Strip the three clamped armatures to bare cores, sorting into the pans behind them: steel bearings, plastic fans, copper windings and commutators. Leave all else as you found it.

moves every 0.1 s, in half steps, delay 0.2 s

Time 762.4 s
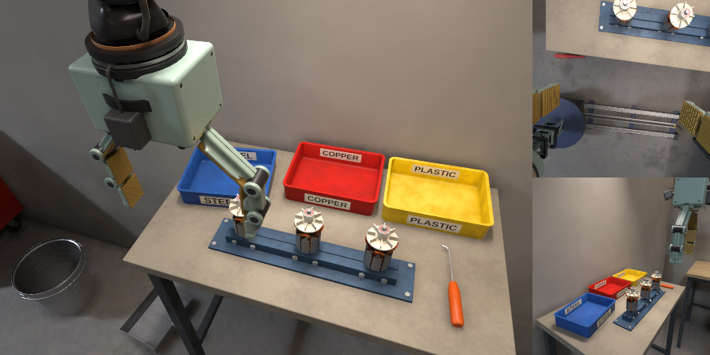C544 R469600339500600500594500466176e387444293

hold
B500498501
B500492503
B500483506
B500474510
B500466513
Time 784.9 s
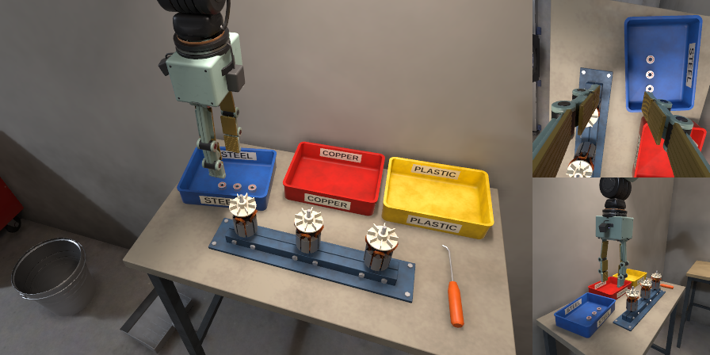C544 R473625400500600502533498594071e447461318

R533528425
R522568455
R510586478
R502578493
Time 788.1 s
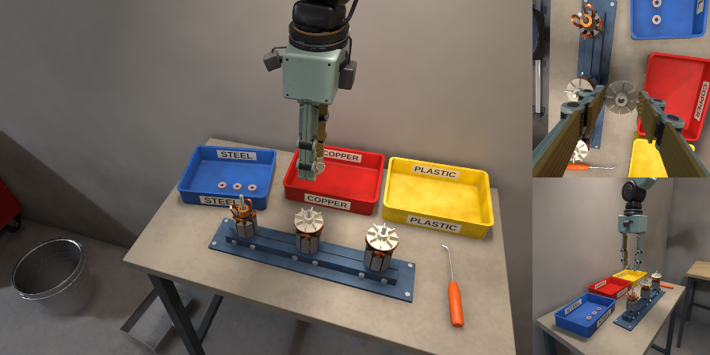C544 R519624393498600499533502594054e472466312

R604542530
R601546529
R601548529
R600550529
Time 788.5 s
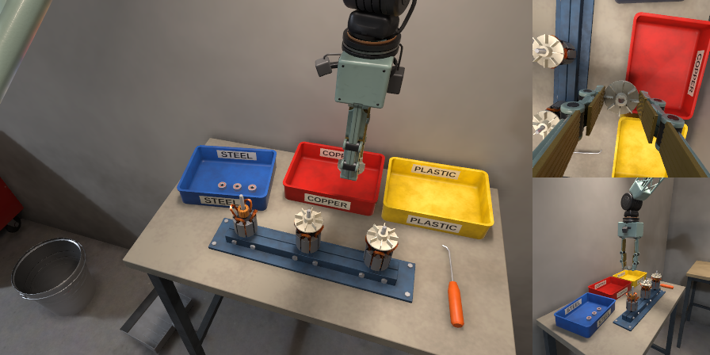C544 R541632399498600499533502594054e486480318

R597558528
R594564527
R588572525
R576580522
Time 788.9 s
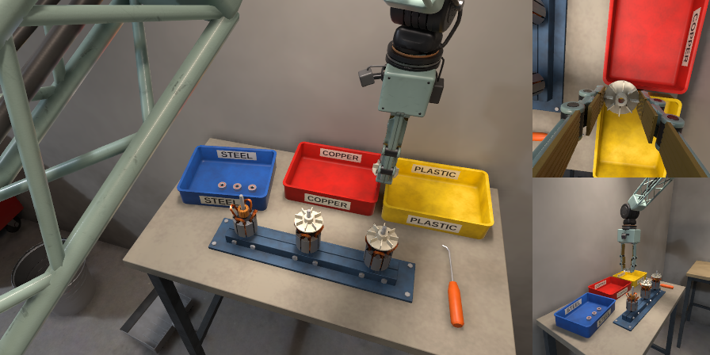C544 R561642405498600499533502594054e499497323

R549590516
R523592507
R507576502
R500552500
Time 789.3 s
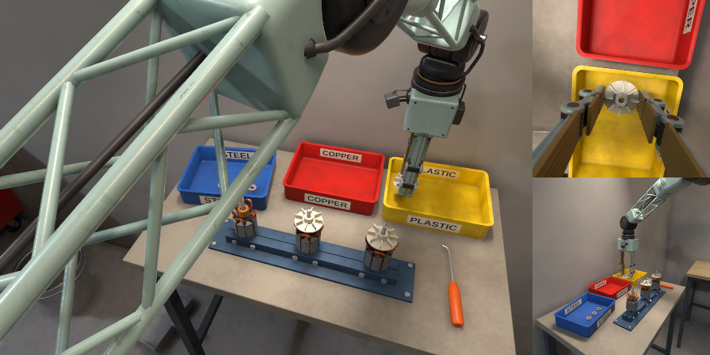C544 R574658409498600499533502594054e509518328

R497526499
hold
R500500500
hold
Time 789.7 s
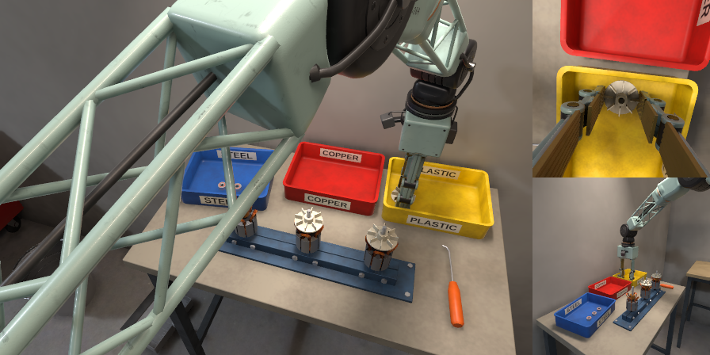C544 R574668409500600500533500594054e511523329

R500502500500500500512
hold
hold
hold
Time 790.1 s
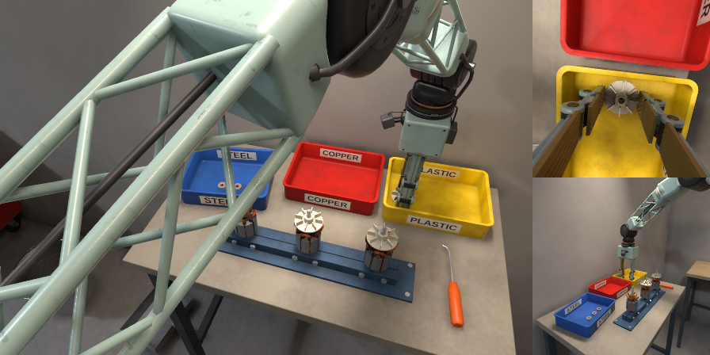C544 R574668409500600500533500594054e511523329

hold
hold
R500496500
R500478500
R497456499
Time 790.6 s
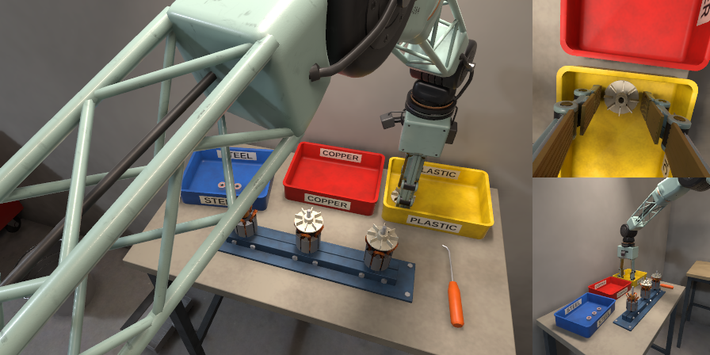C544 R574668409500600500533500594067e511523329

R484430490
R469416481498500501504
R448412468
R434422458
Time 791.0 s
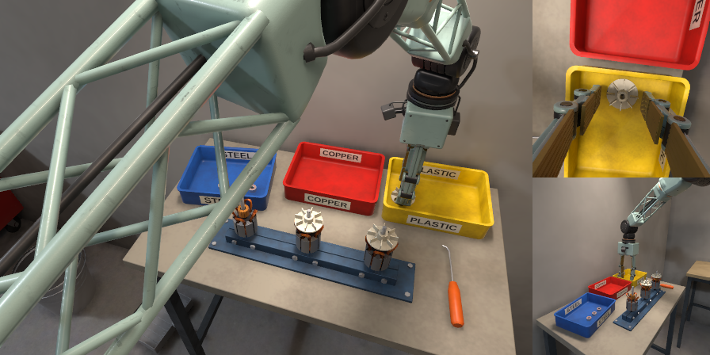C544 R573660408500600501533499594067e509517327

R424434451
R419438450
R417446449
R416450447
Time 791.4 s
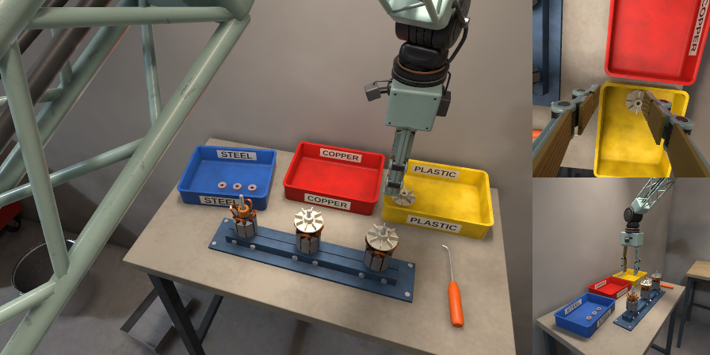C544 R561643400501600501533498594071e500494321

R413458444
R411464444
R407470444
R408476441
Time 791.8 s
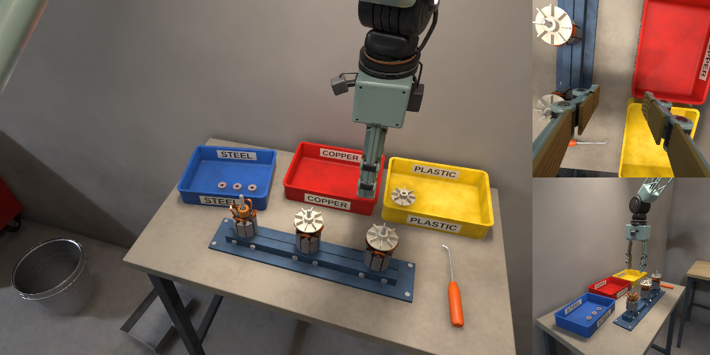C544 R543633389502600501533498594071e488475312

R406492442
R411508444
R432536459
R455554472
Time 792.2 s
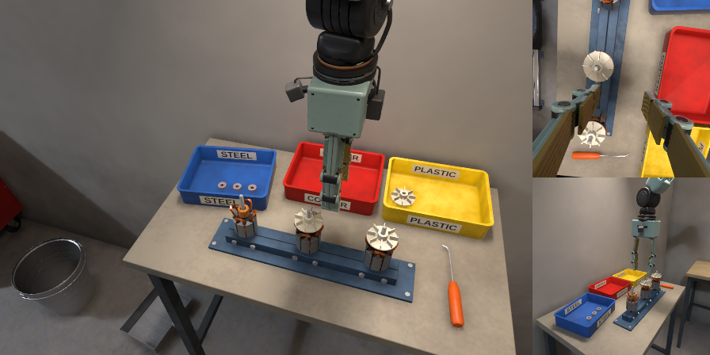C544 R524628377502600502533498594071e476461305

R479558488
R494546495
R500522500
hold
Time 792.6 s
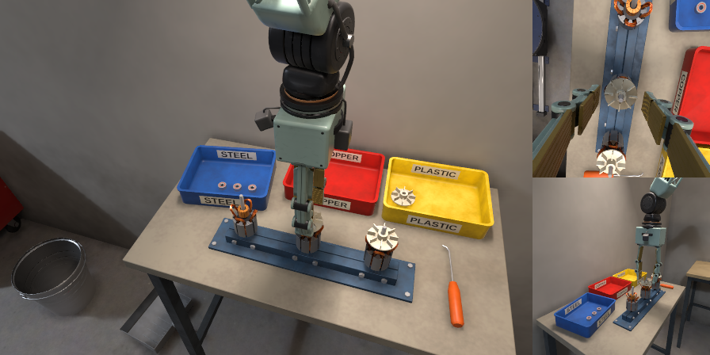C544 R514637371501600500533499594071e474461306

R500500500
hold
R500500500502500499460
R500500500500500500460
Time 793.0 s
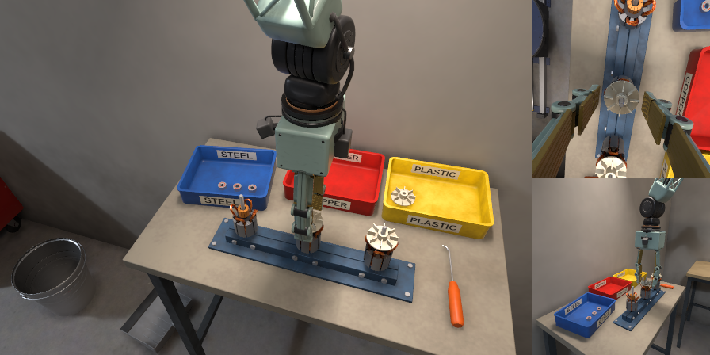C544 R514640370500600500533500594071e475463308

R500500500500500500460
hold
R500500500500500500460
R499498498500500500490
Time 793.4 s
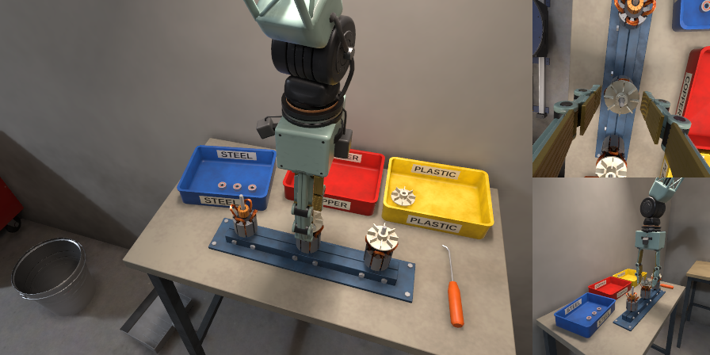C544 R514640370500600500533500594060e475463308

R499496498500500500490
R499484498500500500490
R500466500
R499434498
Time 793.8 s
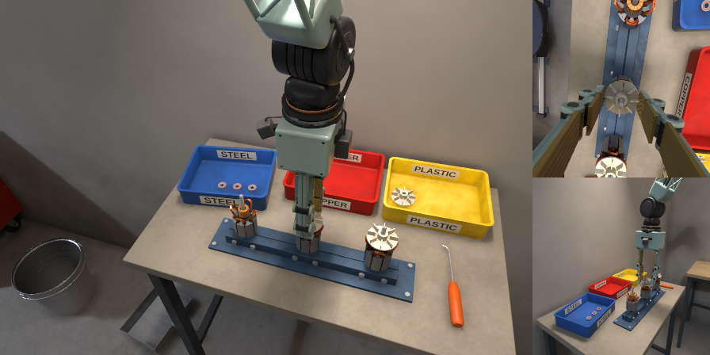C544 R514640371500600500533500594054e475463308

R502418499
R512424505
R526436511
R553462523
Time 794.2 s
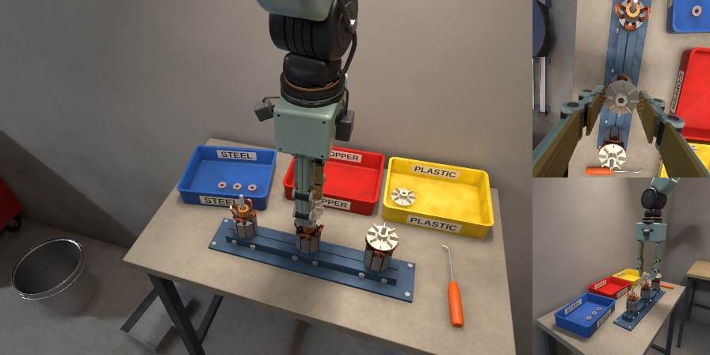C544 R514629370500600500533499594054e472457302

R581494537
R598522544
R602536545
R600544544
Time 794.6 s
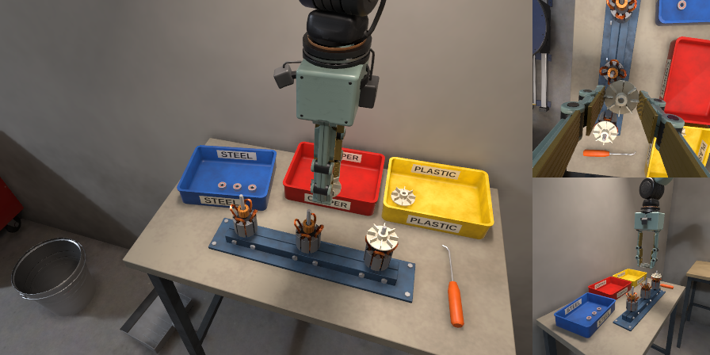C544 R524620375500600499533501594054e475458301

R600548544
R597552543
R596556543
R593560542
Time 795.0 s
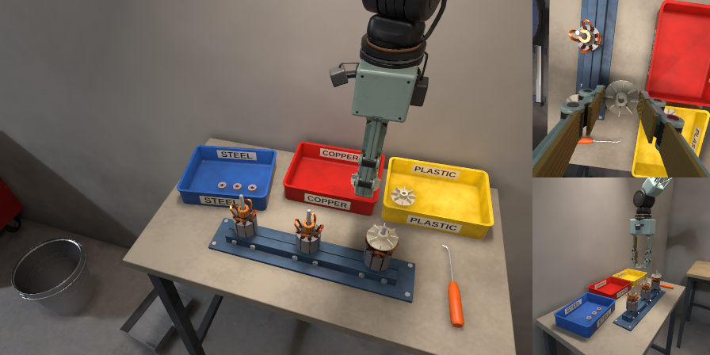C544 R545628384498600498533502594054e489473309

R592562540
R592566538
R587568537
R585572538
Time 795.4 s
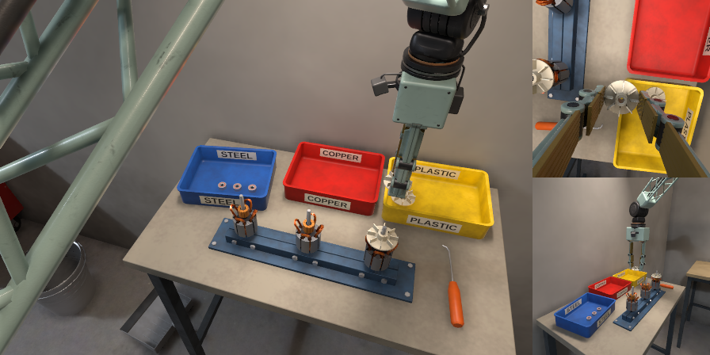C544 R564639392498600498533502594054e502492316

R583576537
R574582533
R557582528
R535570518
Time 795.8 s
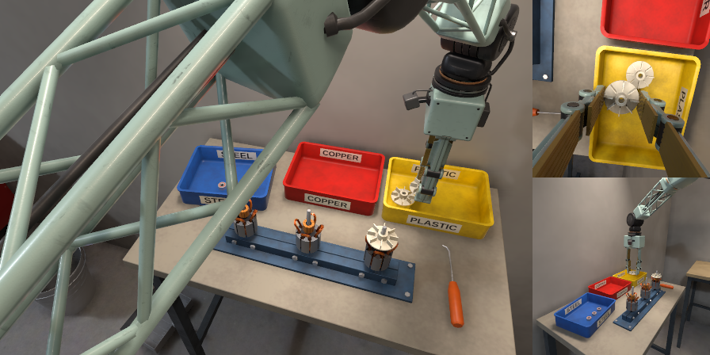C544 R582653400498600498533502594054e514515322

R515552508
R504526501
R500510500
hold
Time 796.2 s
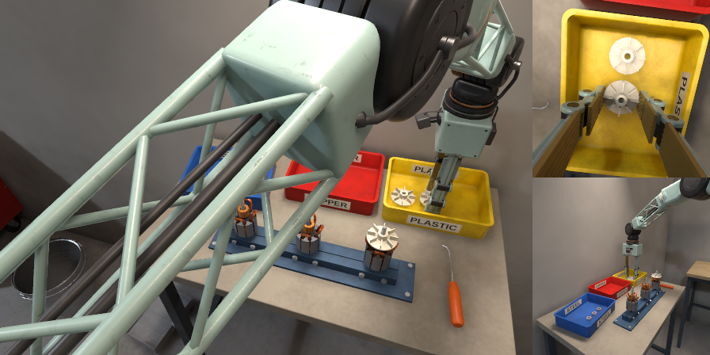C544 R590666404499600499533501594054e519531325

hold
R500502500500500500512
hold
hold
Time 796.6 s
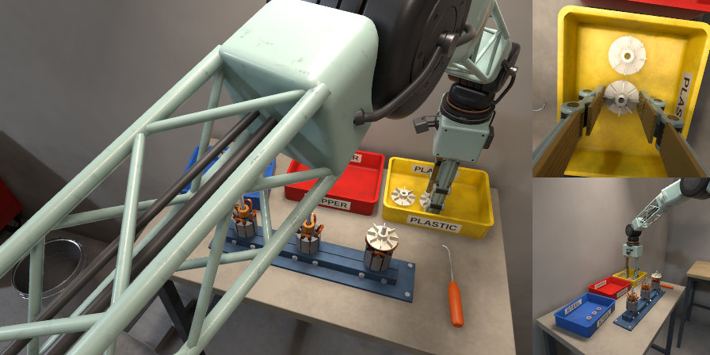C544 R590668404500600500533500594054e519530325

hold
hold
hold
R500496500
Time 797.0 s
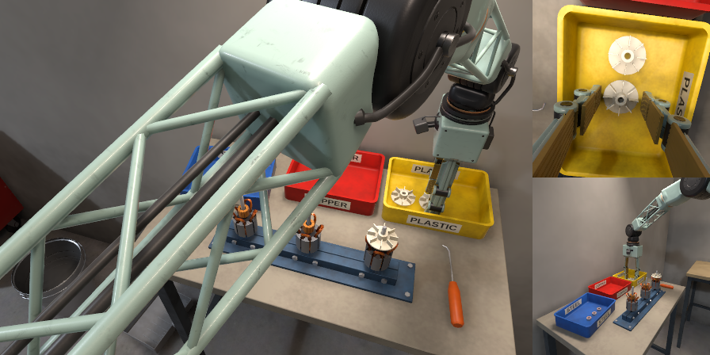C544 R590668404500600500533500594067e519530325

R500480500
R499458498
R494432494
R485414486500500500504
R472410471
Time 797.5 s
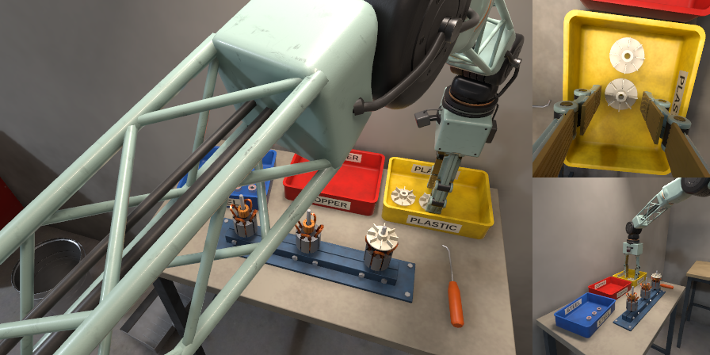C544 R590662404500600500533500594067e518527325

R459412458
R450424447
R444430442
R440440437
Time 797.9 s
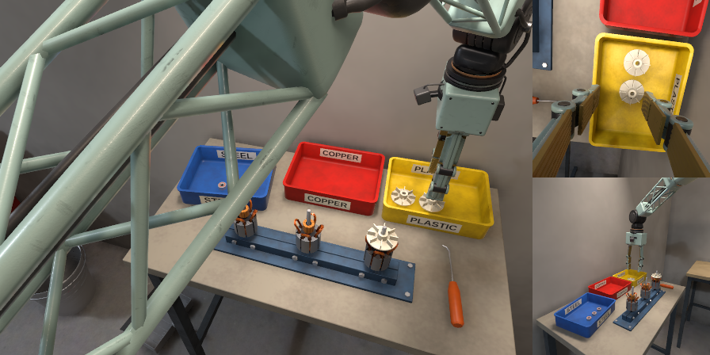C544 R585646398501600501533498594071e513508319

R435448435
R431456429
R431462428
R431472428
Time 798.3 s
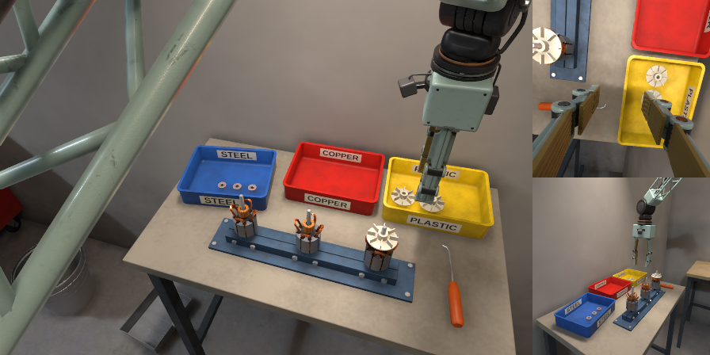C544 R571632384502600502533497594071e504485309

R428482426
R428502426
R431520429
R451544451
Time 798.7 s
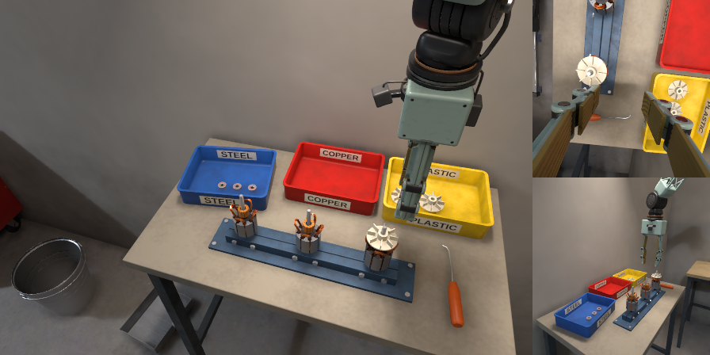C544 R556627368502600502533497594071e495469299

R470560472
R488560489
R496544495
R499520498
